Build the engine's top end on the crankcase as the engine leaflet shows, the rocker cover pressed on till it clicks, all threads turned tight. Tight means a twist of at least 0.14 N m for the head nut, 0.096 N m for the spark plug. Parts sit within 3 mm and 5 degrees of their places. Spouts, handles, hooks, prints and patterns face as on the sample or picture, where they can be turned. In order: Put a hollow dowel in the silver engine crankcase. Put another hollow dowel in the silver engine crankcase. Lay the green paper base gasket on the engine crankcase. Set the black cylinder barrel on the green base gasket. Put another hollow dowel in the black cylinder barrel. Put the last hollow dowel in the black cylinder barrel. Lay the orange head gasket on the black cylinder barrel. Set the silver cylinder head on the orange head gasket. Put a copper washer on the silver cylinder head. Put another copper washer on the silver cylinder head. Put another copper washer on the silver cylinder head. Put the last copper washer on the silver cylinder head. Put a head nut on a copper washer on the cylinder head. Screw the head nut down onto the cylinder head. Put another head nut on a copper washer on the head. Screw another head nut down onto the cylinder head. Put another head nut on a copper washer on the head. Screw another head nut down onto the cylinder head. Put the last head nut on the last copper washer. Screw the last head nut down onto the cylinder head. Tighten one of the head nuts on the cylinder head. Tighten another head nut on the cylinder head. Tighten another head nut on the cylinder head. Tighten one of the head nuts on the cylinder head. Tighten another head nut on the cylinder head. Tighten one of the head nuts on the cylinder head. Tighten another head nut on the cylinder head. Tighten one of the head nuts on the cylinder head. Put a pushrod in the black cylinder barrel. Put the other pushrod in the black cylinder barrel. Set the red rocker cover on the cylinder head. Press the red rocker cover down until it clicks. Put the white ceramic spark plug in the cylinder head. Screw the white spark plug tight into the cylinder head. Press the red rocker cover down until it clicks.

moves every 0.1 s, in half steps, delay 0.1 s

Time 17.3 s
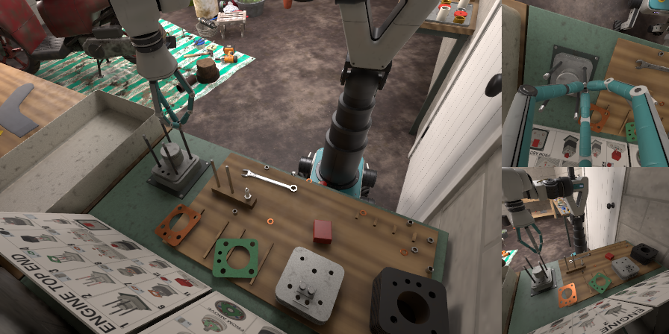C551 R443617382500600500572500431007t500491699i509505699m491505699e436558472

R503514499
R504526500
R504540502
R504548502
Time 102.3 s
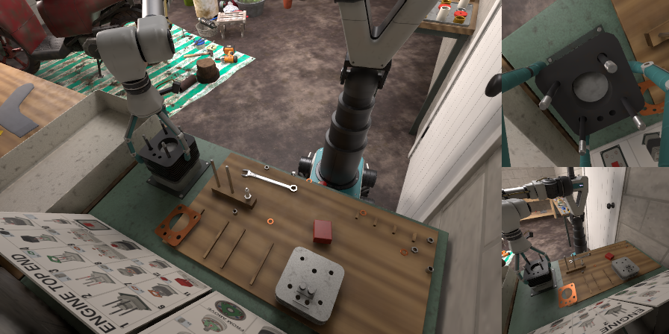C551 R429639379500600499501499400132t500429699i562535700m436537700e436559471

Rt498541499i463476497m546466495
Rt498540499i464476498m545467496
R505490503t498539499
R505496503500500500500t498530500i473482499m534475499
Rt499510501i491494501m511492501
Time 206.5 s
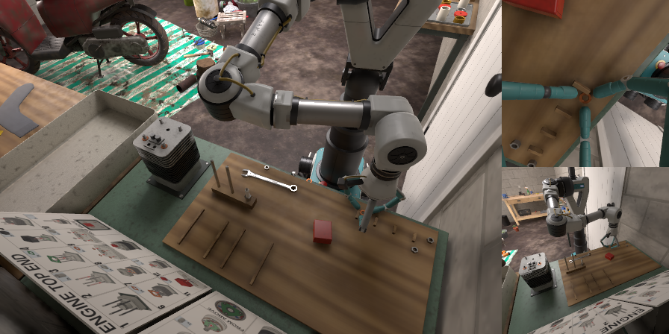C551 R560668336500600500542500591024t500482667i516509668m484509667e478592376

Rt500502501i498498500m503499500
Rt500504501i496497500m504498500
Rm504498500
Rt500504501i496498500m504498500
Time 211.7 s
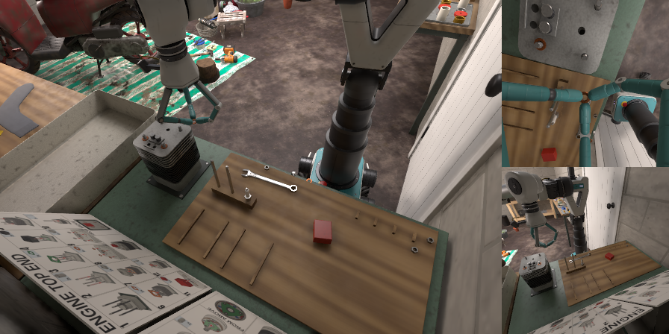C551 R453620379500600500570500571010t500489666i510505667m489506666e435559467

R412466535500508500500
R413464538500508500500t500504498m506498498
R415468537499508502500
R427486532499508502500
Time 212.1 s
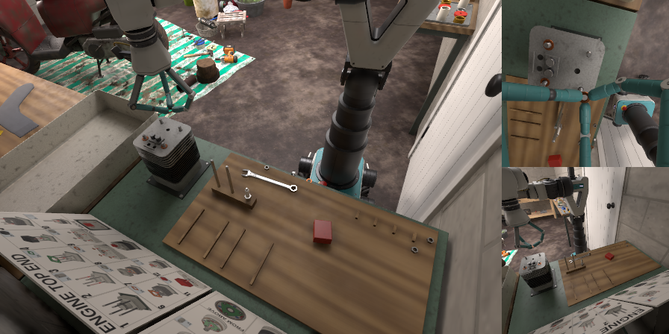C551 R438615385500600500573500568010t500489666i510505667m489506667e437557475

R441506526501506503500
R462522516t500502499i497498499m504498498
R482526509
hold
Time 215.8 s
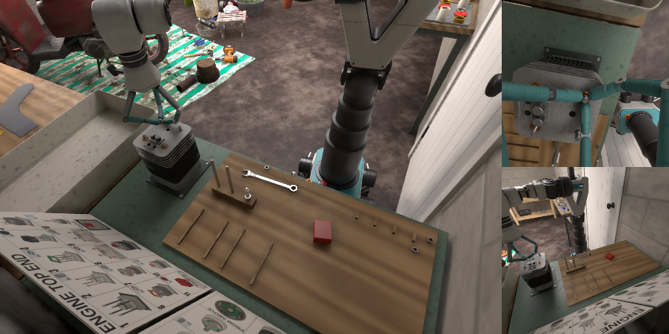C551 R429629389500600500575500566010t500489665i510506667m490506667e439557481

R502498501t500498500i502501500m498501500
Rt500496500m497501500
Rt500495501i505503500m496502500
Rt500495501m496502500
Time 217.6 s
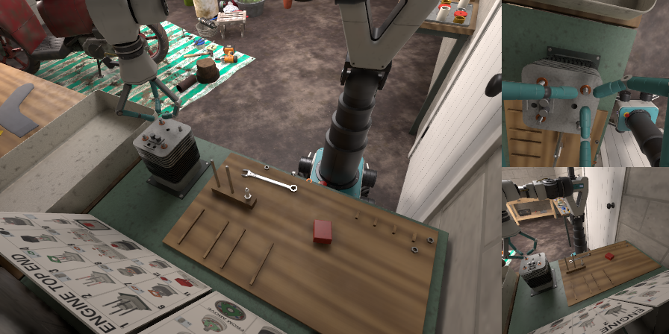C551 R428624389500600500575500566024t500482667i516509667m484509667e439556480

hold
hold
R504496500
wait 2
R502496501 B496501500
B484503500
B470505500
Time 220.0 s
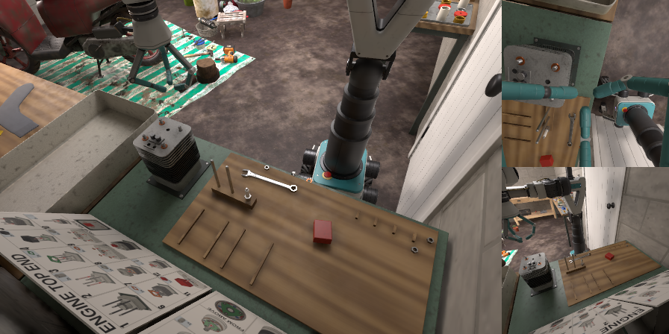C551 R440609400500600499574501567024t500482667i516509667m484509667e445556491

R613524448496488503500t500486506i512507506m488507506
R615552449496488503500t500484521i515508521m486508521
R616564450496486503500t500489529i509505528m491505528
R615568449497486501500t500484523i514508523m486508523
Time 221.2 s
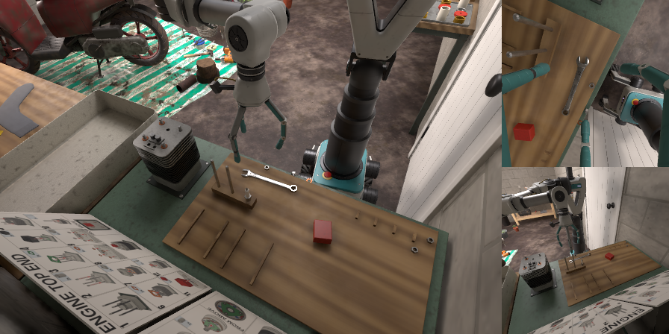C551 R493636374496600494558508581120t500433700i557533700m443533700e442569454

R614570451495488502500
R612568450495488504500
R608564453495488504500
R590554461496490503500
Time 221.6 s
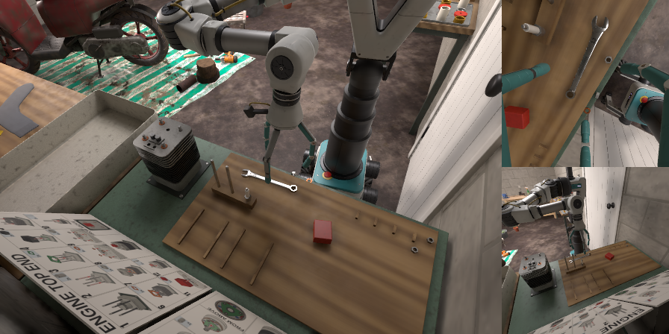C551 R511647365494599491552510585120t500433700i557533700m443533700e447580436

R567538472497492501500
R540522485
hold
hold
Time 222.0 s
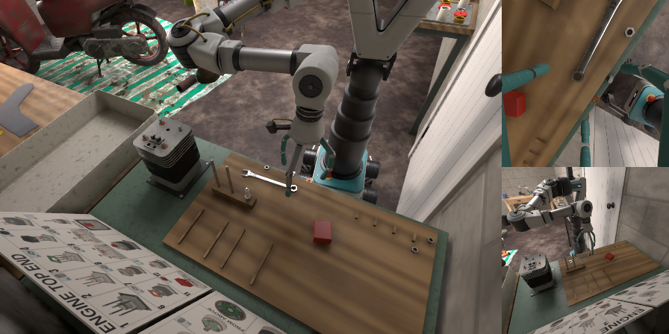C551 R521654361494599490548512587120t500433700i557533700m443533700e453587424

R504498500
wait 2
R502512501
R502526501
R502536501
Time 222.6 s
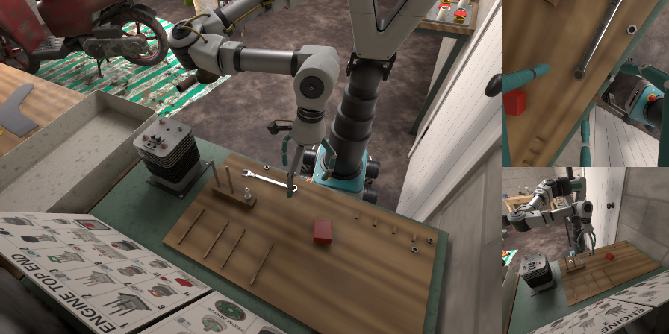C551 R521654360494599490548512587120t500433700i557533700m443533700e454588424

R502536501
R500526496
R497514489
R494504486
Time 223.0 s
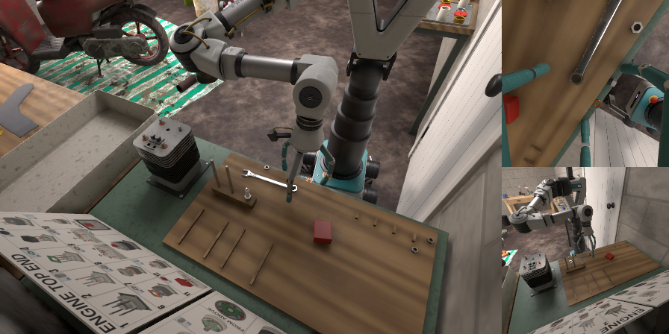C551 R521660360494599490548512587120t500433700i557533700m443533700e454590425

R492500485
R491498482
R490498481i501497500
R489498478i501494500m500494500
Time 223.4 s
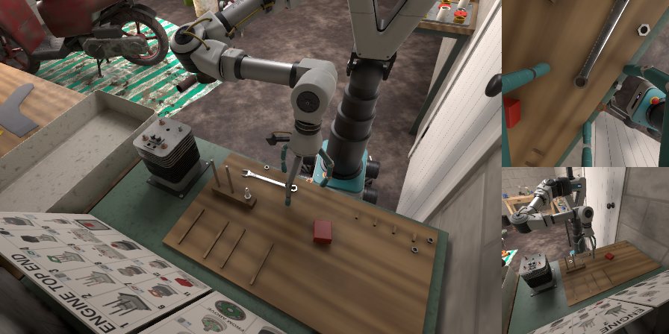C551 R520661358494599490548511587124t500433700i557538699m442538699e455590424

R489498478m500493500
R491498479i500494500m500493500
R492496480i500494500m500493500
R490496481
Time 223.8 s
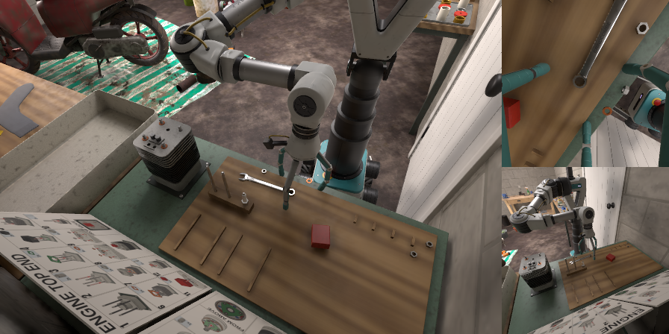C551 R518661355495599490548511587122t500433700i558535699m443536699e455590424

R491496482m500494501
R494496486m500494501
hold
R498496495i499497501m500494500
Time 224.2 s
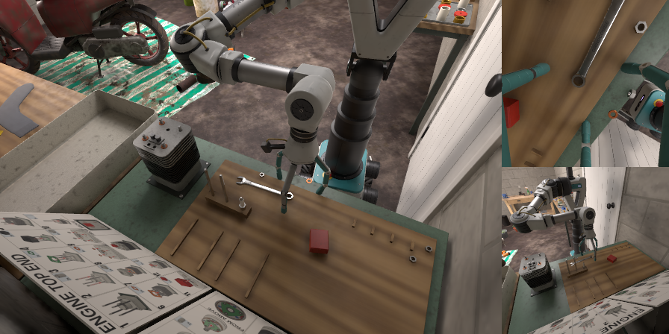C551 R517661353495599490548511587121t500433700i558533699m443534700e455590423

hold
hold
hold
hold
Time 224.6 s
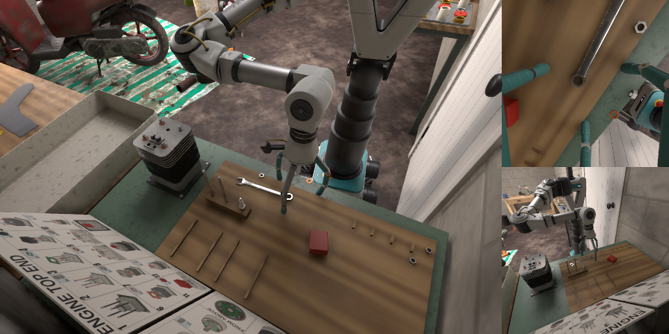C551 R517661352495599490548511587120t500433700i558532700m442533700e455590423

hold
Ri500498500
hold
Ri500499500
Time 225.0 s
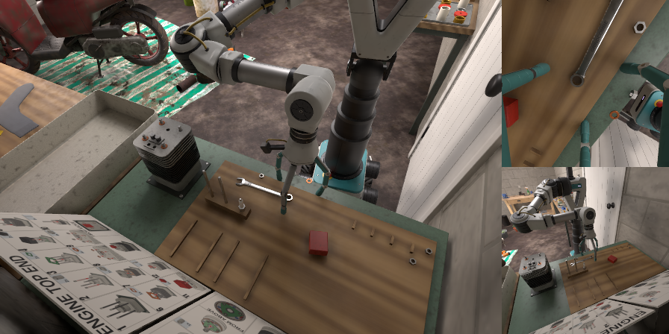C551 R517661352494599490548511587120t500433700i557532700m442532700e455590423

hold
Rm501497500
hold
R500496500i500500499
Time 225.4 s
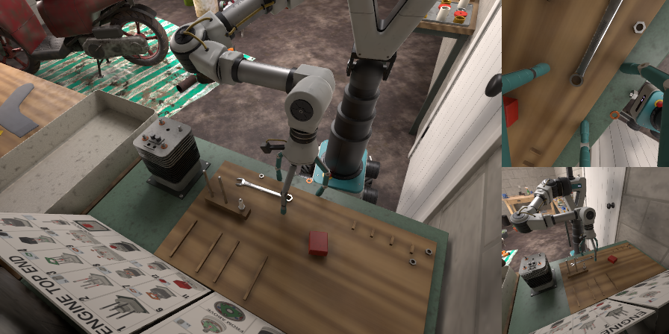C551 R517661352494599490548512587120t500433700i557532700m442532699e455590423

R502488505
R508478511499502502500m501498500
R513470518501512498500i501501500
R521470525503524495500t500503500i496499500m504500500
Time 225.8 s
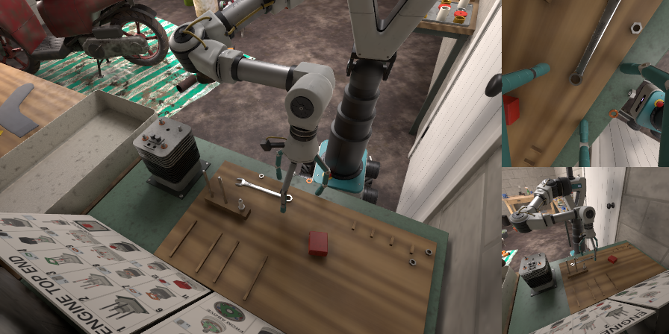C551 R517659353494599490549512587119t500433700i557532699m443530699e455589423

R524480528505536494500t500508500i491496500m508498500e499494502
R525492529506544492500t500512500i488494500m512496500
R527500530508546493500t500512500i489494500m511495500
R525504529508548493500t500512500i489494501m511494500
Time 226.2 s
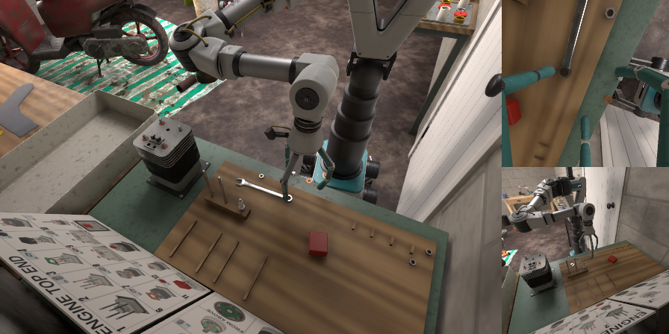C551 R521656357496600493565508575098t500444700i547527699m452527699e455588423

R525504526508548493500t500512500i489494495m510494496
R524504524505548494500t500512491i490494487m510494487
R523506521505548496500t500512480i490494476m510494477
R520506517504548497500t500512470i490494474m510494473
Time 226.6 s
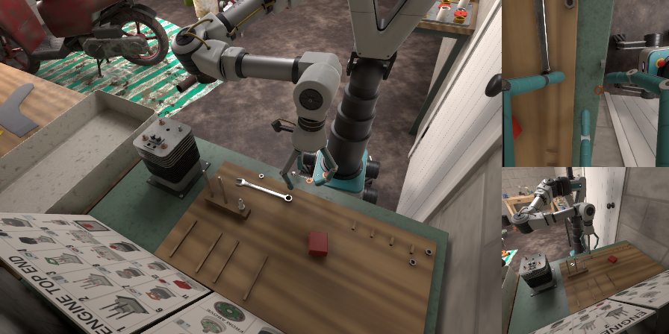C551 R524658362499600498583503555064t500460694i532519690m467519690e456591422

R519506512504548497500t500511478i491495482m509495482
R515506510503548499500t500511488i492495492m509495491
R516506508501550498500t500510497i494496498m508496498
R515506506500548500500t500505500m505497500
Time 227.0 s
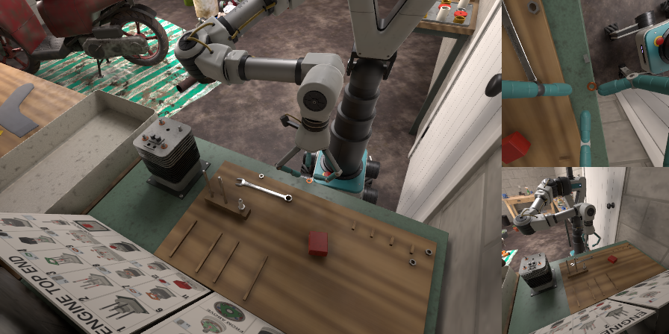C551 R527659364499600500595501531036t500475667i521512668m479512668e457593422

R515506506500546500500t500505500i496498500m504498500
R512506504500540500500t500503499i496498499m503498499
R508504502500528500500t500511494i488493493m512493493
R506500501500516500500t500503499i497498499m503498499
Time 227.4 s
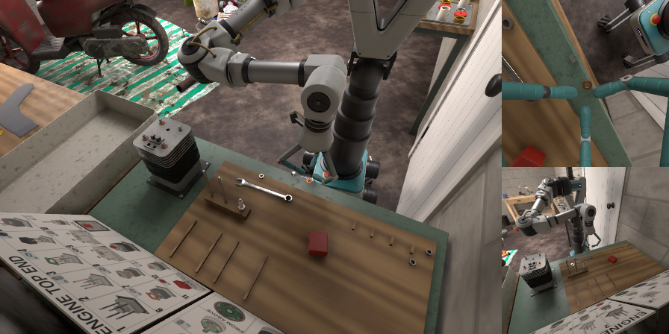C551 R529660364500600500600500506023t500482667i515509667m485509667e459596422

Rt500498502i503501502m497501502
Rm493504504
hold
hold
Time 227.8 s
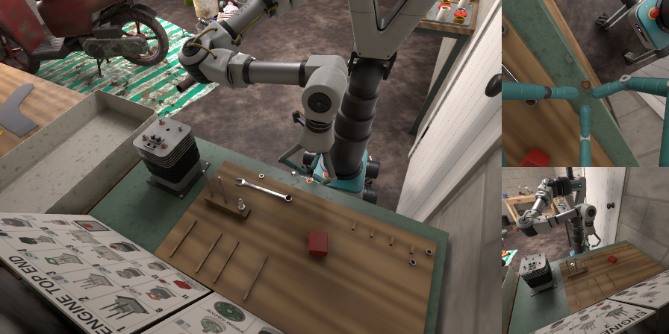C551 R529660364500600500600500502022t500482667i515508667m485509667e459597422

hold
hold
hold
R501498503
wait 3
R501512503
R501526503
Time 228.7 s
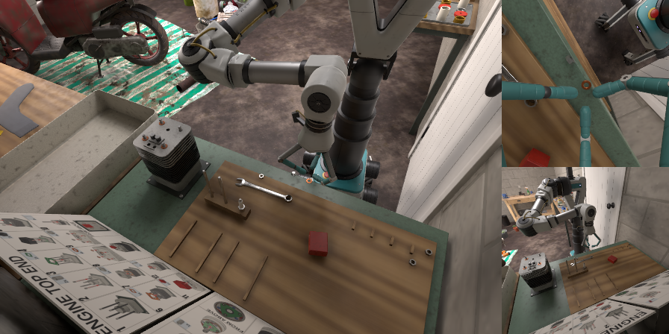C551 R529660365500600500600500502023t500482667i516508667m484509667e459597422

R501542503
R501548503
R503544504
R501534503
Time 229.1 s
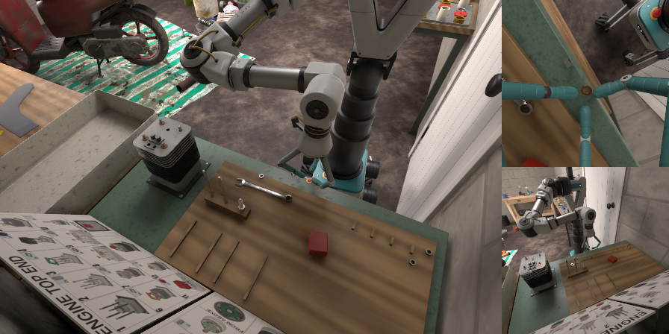C551 R529666365500600500600500502023t500482667i516508667m484509667e459599423

R504518502
R503508499t500502500i498499500m502499500
R501502498t500502499i498499499m502499499
R498500495t500504498i495498498m505497498
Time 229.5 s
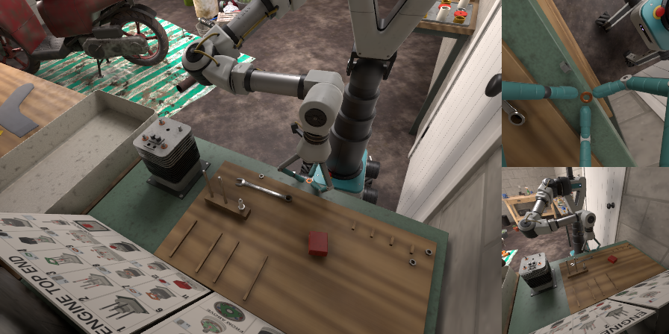C551 R529670365500600500600500502023t500483667i515508667m485509667e460601424

R497498492t500501500i499500500m501500500
R497496489t500502499i497499499m502499499
R497496489t500500502i501500502m499500502
R496498491t500501500i498499500m502499500
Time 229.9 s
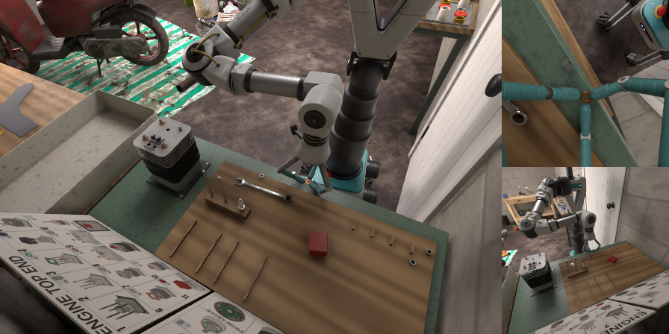C551 R528671364500600500600500502016t500485666i512507666m488507666e460601424

Rt500499501i501501501m499500501
R499498497i501501501
hold
Ri502501502
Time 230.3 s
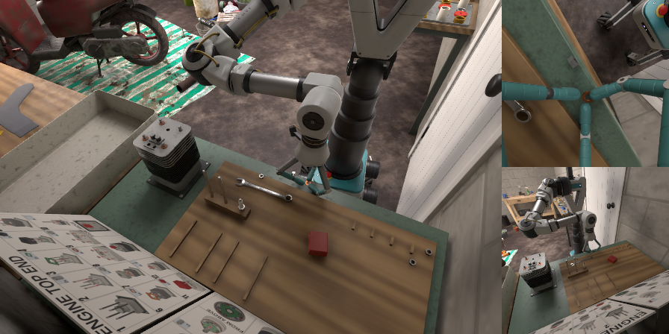C551 R528671362500600500600500502016t500485667i512507667m488507667e460601424

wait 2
R504502502
R504504505t500502500i499499501m502499500
R506506505t500504500i496498500m504498500
Rt500504500i497498501
R504504502t500502499i498499500m502499499
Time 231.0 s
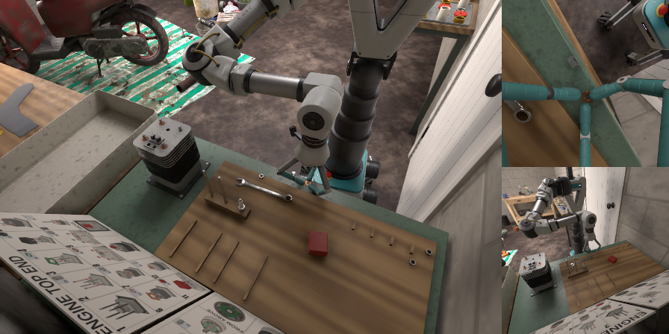C551 R528671363500600500600500502013t500487667i511506666m489506667e460601424

Rt500502498i497498499m505498497
Rt500503498i496498498m505497497
Ri496498499m506497497
Rt500504499i497499499m505497498
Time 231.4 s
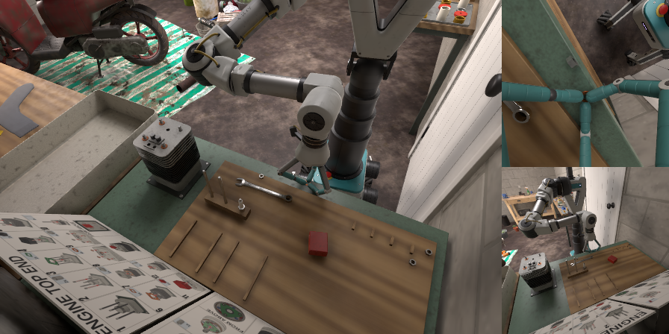C551 R528671363500600500600500502005t500490665i507503664m492505666e460601424

Ri497499500
Rt500503500m504498499
Ri498499501m503499500
Rt500501500i499500501m502499500
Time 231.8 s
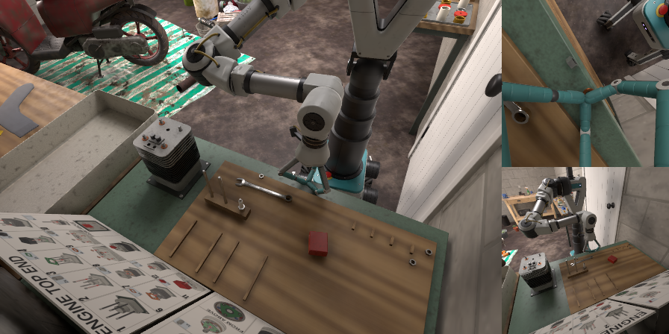C551 R528671363500600500600500502000t500493665i505502664m495503665e460601424

Rt500500501i499500501m501500500
R502496501i500501502m500500501
R502490501t500499501i502501502m499501501
R502488501
Rt500498501i503502502m497501501
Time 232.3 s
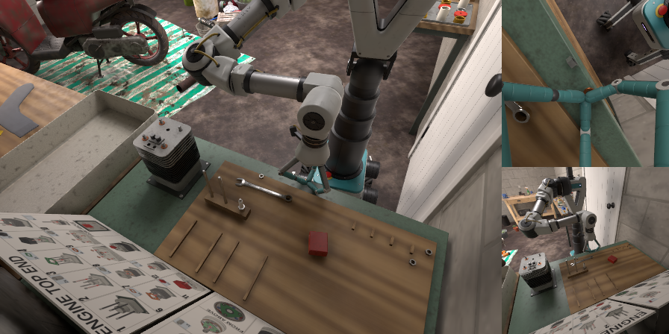C551 R528671363500600500600500502002t500492666i506503666m494504667e460601424

Rt500494501i506504501m494503501
Rt500492501i507505501m493504501
R502496501
hold
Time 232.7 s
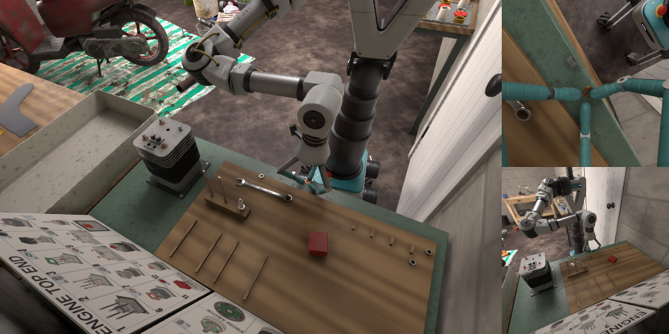C551 R528670363500600500600500502017t500485668i513508667m488507668e460601423

Ri501500500
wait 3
R507494504499500497500
R512492506500500496500
R519492510499500493500
R523494512500500491500
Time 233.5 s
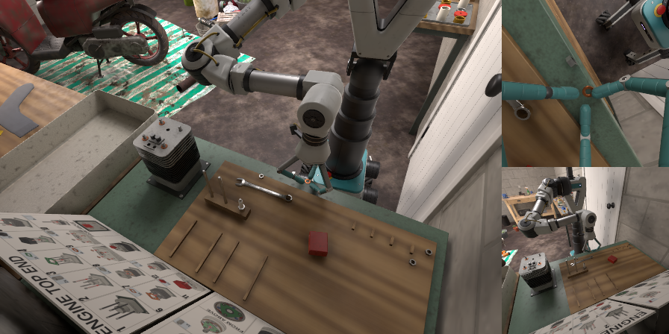C551 R529669363501600500600499502020t500484668i514508668m486508668e460600424

R521498511500500491500
R518504509500500491500
R512508506
R509510505
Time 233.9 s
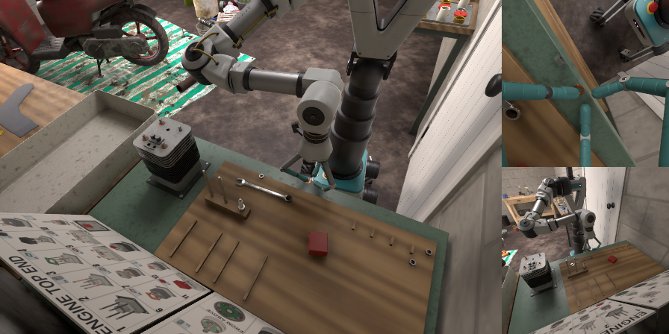C551 R532669364506600500600494502020t500484668i514508668m486508668e459601425

R505508503
R504504500
R502500496
R501500494
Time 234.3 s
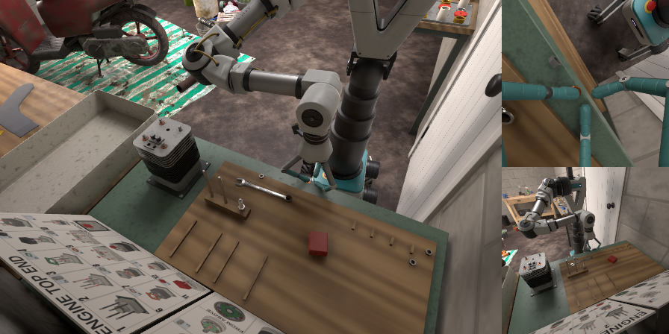C551 R533670365507600500600493502020t500484667i514508668m486508668e460602426

R498500490
R497500489t500499501
R497500489t500498501
R498500490
